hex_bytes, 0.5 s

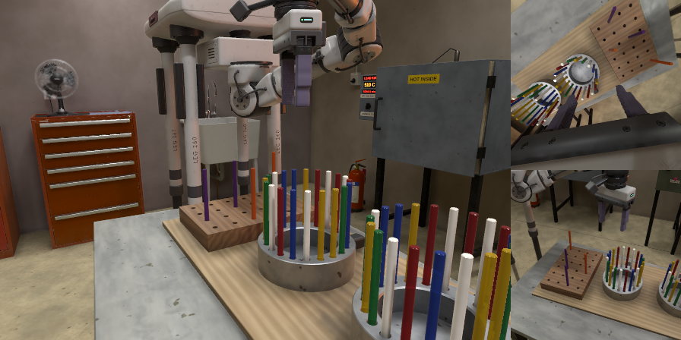R 63 16 560, 0 100 0, -17 0 99, 72. Base. Camera 289, 0 23 97, 100 2 0

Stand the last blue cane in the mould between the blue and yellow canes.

7FA802803800800800002800800800
